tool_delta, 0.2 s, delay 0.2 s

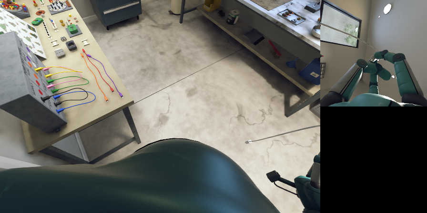R 390 336 92, 27 -49 83, -15 -87 -47, 20, tips 0 29 106, 9 5 147, -13 8 151. Base. Head 18 61. Camera 1634, 0 87 49, 100 0 0

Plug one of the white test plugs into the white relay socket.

R501499501500501500485t500500500i483490488m519490488 B535500504 E499500
